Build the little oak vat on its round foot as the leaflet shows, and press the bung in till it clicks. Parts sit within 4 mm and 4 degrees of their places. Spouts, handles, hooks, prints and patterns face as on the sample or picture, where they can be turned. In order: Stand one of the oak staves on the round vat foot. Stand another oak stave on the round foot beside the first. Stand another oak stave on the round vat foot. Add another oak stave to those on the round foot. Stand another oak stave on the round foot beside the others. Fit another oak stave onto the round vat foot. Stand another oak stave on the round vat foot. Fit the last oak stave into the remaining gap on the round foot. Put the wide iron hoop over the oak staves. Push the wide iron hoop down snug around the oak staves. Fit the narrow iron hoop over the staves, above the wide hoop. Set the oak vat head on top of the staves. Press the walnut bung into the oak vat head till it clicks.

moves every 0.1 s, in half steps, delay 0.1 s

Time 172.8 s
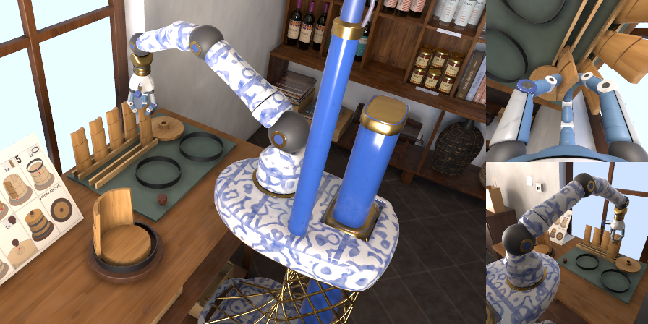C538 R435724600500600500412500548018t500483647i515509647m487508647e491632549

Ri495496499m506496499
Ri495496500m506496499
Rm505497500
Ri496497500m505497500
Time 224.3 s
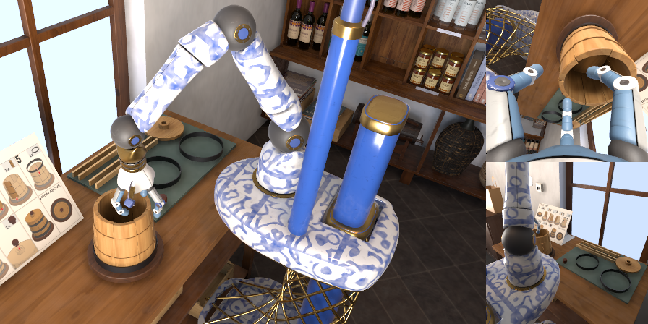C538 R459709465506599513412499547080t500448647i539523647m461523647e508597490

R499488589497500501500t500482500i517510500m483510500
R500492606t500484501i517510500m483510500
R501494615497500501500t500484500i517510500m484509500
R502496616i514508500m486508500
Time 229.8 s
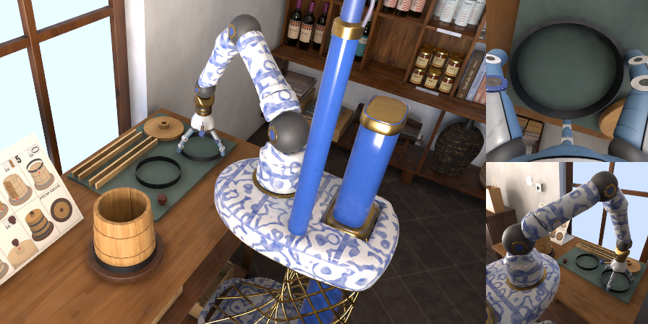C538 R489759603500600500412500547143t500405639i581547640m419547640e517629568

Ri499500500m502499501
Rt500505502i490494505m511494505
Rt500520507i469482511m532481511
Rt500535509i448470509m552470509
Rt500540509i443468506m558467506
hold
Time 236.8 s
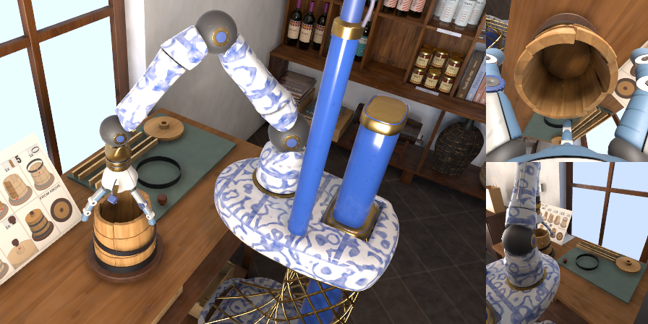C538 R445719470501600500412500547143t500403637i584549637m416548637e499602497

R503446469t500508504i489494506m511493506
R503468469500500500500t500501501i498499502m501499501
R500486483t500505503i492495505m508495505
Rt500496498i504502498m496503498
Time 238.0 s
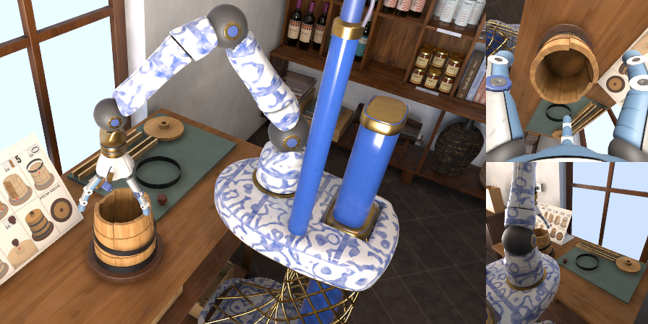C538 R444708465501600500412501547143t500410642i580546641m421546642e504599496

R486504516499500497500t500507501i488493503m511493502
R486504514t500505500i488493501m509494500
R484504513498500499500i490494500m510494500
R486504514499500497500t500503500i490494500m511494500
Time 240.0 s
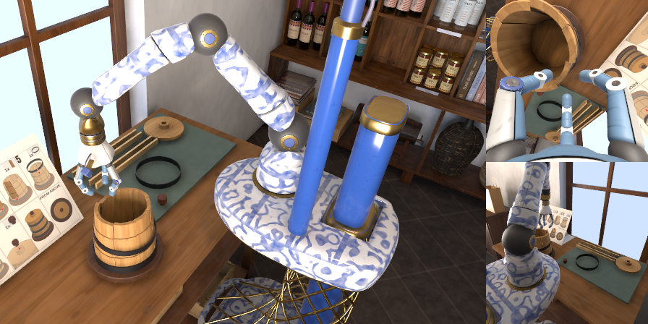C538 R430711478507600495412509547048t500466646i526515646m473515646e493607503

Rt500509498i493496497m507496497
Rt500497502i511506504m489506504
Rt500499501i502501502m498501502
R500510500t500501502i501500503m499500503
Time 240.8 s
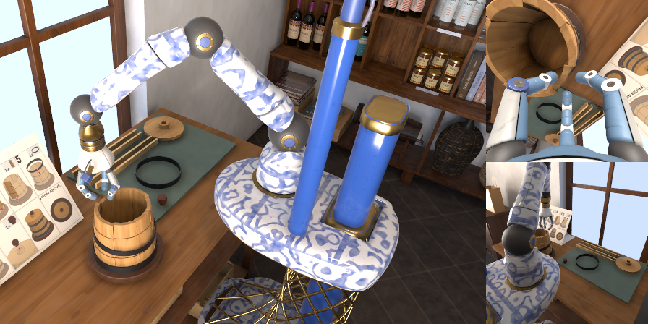C538 R430717478508600496412509547033t500474646i520512647m480512646e491610503

R492544505i496498500m504498500
R490542505i496497500m504498500
R490538505t500499500i496497500m504498500
R494532504t500499500i496497500m504498500
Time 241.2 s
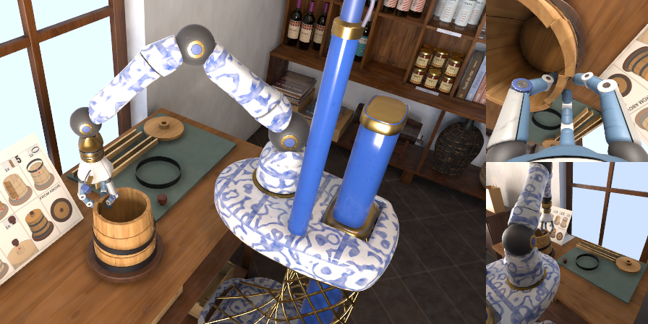C538 R429726479509600496412510547023t500478647i516509647m484509646e486615503

R497528503i495497500m504497500
R499526502i495498500m504497500
R498524499501500503500i495497500m504497500
R500526500i496498500m504498500
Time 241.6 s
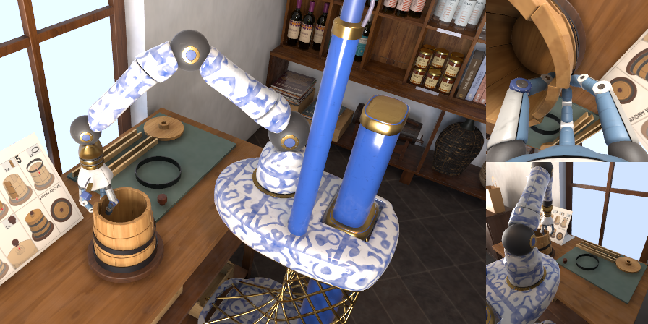C538 R428732479508600495412509547017t500476647i510505646m488507647e483618503

R503532503i498499501m505498500
R501532503i499499502m499500500
R503532503i500501503m499501500
R504526499t500503499i502501501m503497498
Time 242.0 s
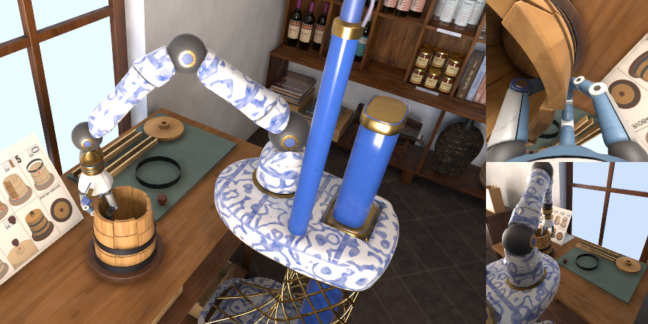C538 R427736479507600496412508547011t500476647i504501644m490506647e482621502

R503530503t500507498i499500500m509495496
R504530501t500510496i495497497m514492493
R506532502t500510496i494497497m514492492
R506532500
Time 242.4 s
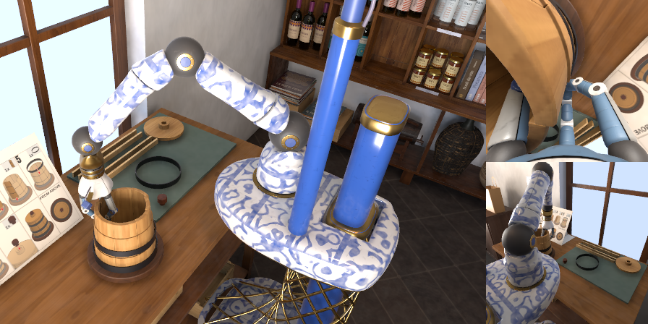C538 R427739480506600496412507547006t500479646i501501642m491505647e480623502

R506532500
hold
R508528501
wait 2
R509514499t500505498i497499500m507496496
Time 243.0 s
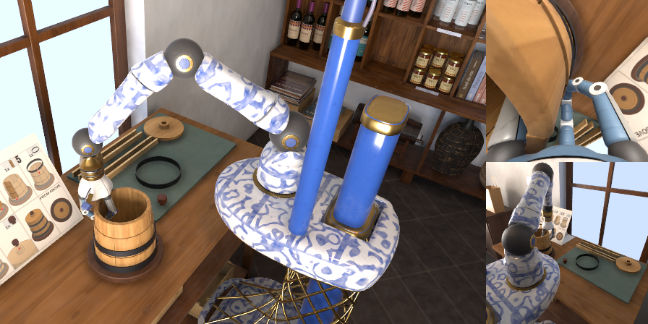C538 R426740480506600496412507547006t500479646i501500640m491505647e480624501

R509502499t500501500i499500500m501500500
R508492501t500499500i501500500m499500500e503496510
R506482500499500497500t500498500m498500500
R504466499t500497500i502500499
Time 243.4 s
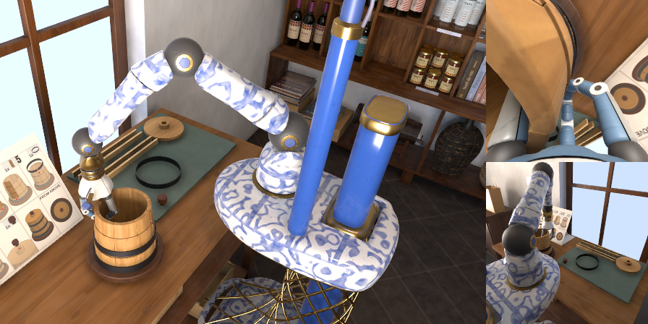C538 R427740480507600496412508547009t500478646i502502641m491507647e480623502

R503452497t500496500i502500499m498500499
R505430498t500491500i516508503m490506500
R505408498t500487500i526514505m483510500
R507400498t500483500i529516505m479512500
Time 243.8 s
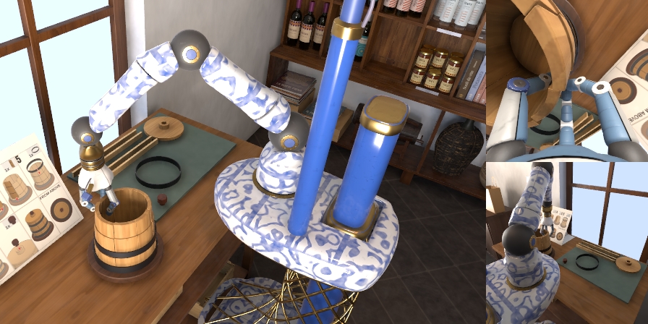C538 R428729479507600496412508547016t500473646i506503641m488507646e485617503

R508406496t500482500i524514503m480512500
R514430484502500501500t500481500i519511501m481511500
R526454469503500503500t500481500i517510501m482511500
R544476450504500506500t500481500i517510501m483510500
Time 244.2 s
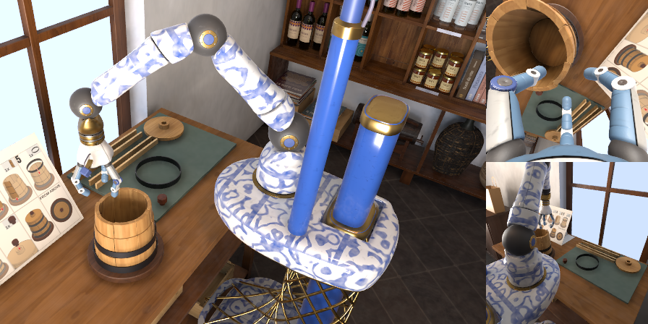C538 R430710478507600496412508547071t500452646i536520646m465520647e493607503

R554490439504500508500t500482500i517510500m483510499
R550496444504500508500t500483500i516510499m483510499
R537498456502500505500t500482499i516510499m483510499
R522498476t500488500i512507500m488507500
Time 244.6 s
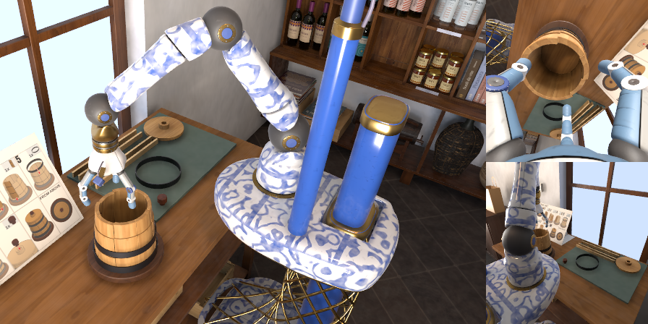C538 R439707468502600499412502547111t500432647i553530647m447530647e502600497

R508500490
R501500496500500500500t500501500
Rt500504500
Rt500504500
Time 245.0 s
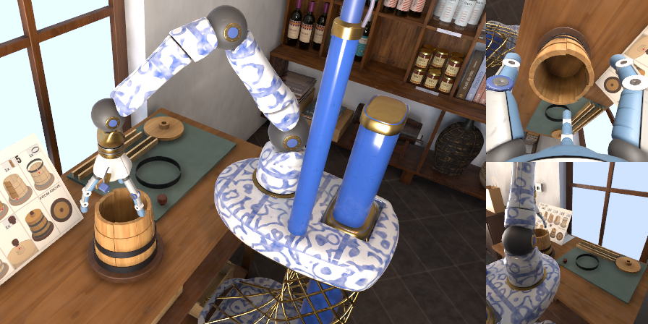C538 R443706463500600500412500547143t500418647i567539647m432539647e504599495

hold
hold
R504500501499480497500
R506500502498458493500
R506500502499446491500
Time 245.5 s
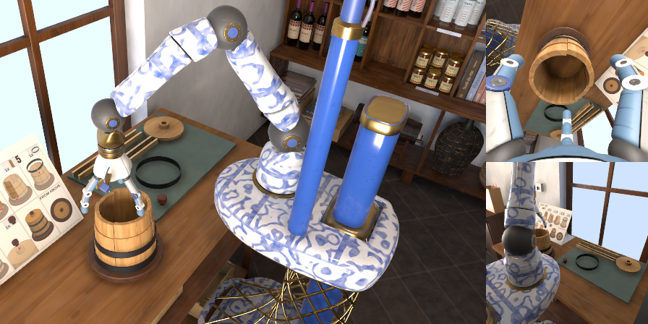C538 R443706463500600500411500546140t500422647i567539647m432539647e503599495

R506502502497440490500
R508502501498430489500
R508502503501418485500
R508502501505414487500
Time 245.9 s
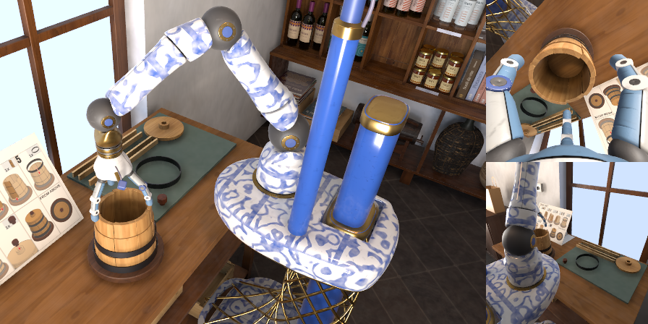C538 R445707463508600500400508497140t500422647i567539647m432539647e500602499

R509502499505412487500
R511502500507412488500e478518501
R510502502510412489500e482514498
R512502502514410490500
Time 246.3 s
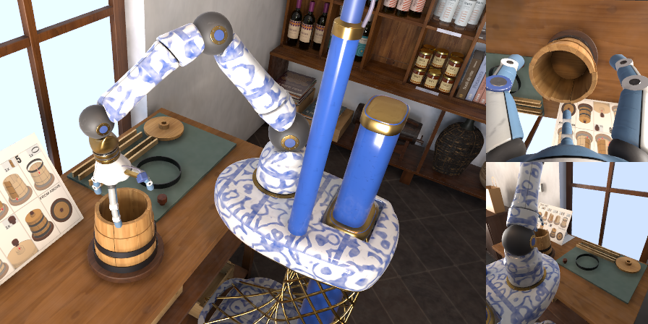C538 R447707464514598511424518437140t500422647i567539647m432539647e495605499

R513502500514412492500
R513502500515412495500
R513500500513412498500
R515500499515412501500
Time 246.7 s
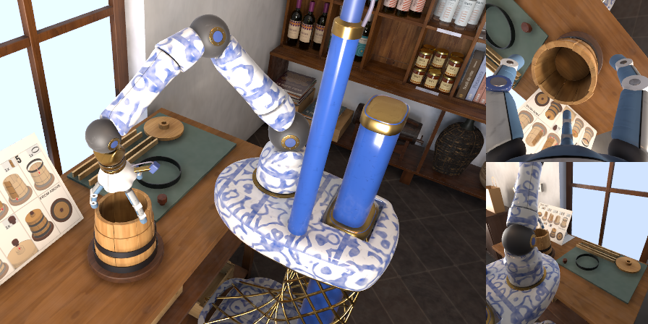C538 R449707465506596529481529406140t500422647i567539647m432539647e495606497

R515502501516412502500
R514502503515414505500
R514502503512416507500
R514500503509426505500
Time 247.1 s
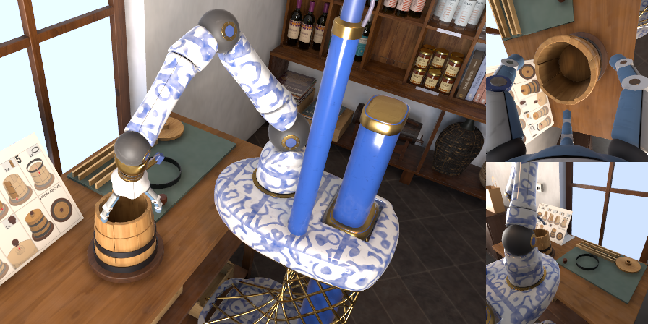C538 R451708465486592536535539414140t500422647i567539647m432539647e501601496

R511500504506440506500
R509500503506450506500
R508500503504458506500
R504500501503474503500
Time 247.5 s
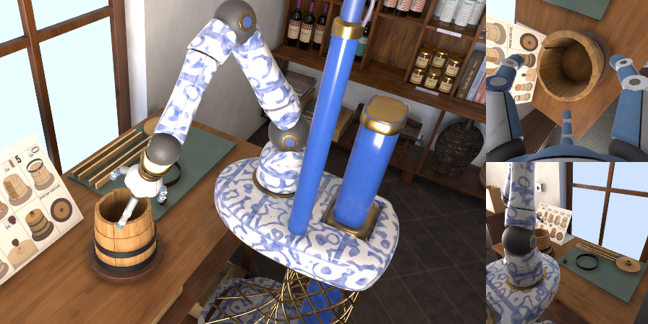C538 R453708466462588527572547449140t500422647i567539647m432539647e509595497

R502500501500490500500
R500500500500498500500
hold
hold
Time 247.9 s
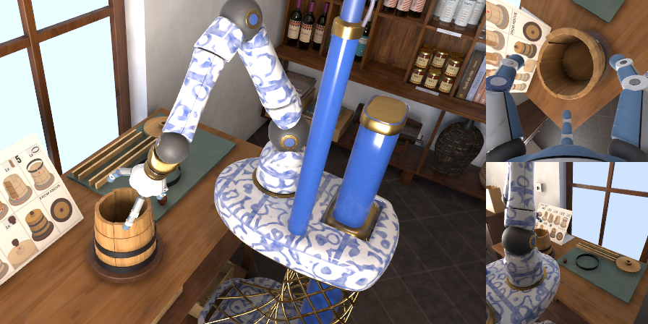C538 R454708466458588523577548459140t500422647i567539647m432539647e511594498

R500518500501500503500e483510500
R500540500502500505500
R500558500502500507500
R501570498504500508500
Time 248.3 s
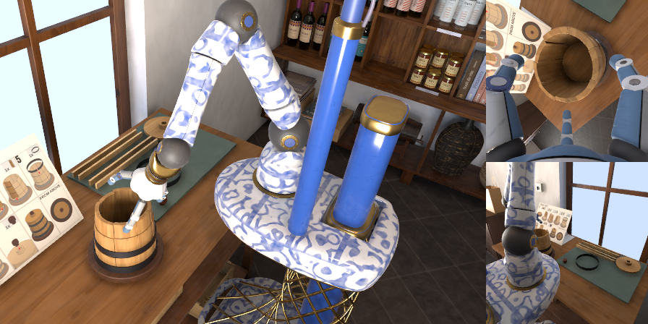C538 R453712466456587524576550459140t500422647i567539647m432539647e508596497

R503574499505500508500
R500568500504500508500
R495548502502500505500
R489528507502500505500
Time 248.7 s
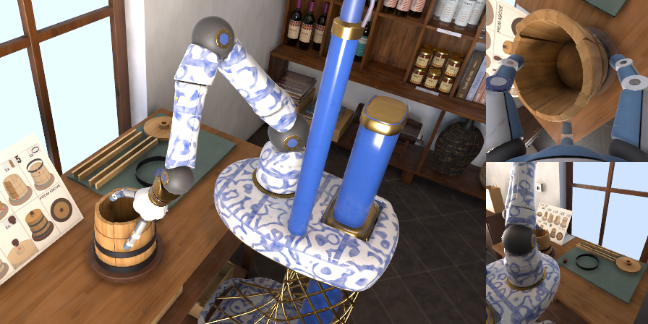C538 R453727466451583526573556461140t500422647i567539647m432539647e496606491

R483514511
R483508511
R486512510
R492518505
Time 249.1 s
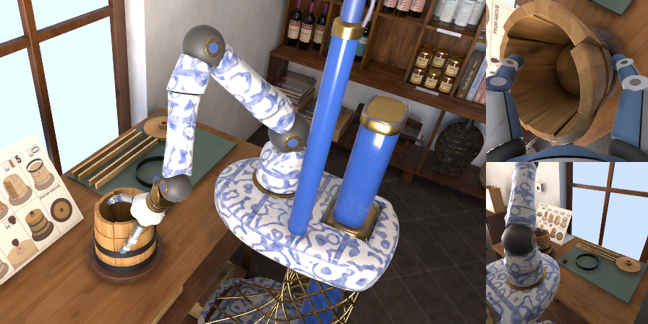C538 R450732467449582527572558461142t500422647i568539647m432539646e492610490

R492520504499500497500
R492520505i497499501m503499501
R491518507501500498500i496500501m504500501
R492516505i494500502m505501502
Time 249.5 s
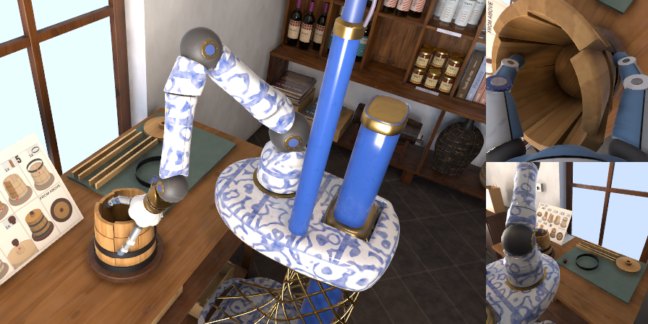C538 R449734468451583526573556461143t500423647i571539646m429538646e490611490

Rt500498499m506502502
Ri493501502m507502502
Rt500491498
Rt500489497
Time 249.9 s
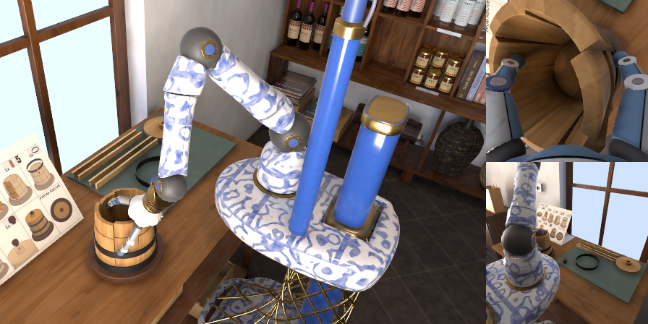C538 R449735468452584525574555461143t500424647i571538645m429537645e490611491

Rt500491498
Rt500490497m507503502
Rt500490496
Rt500489495
Rt500488494
hold
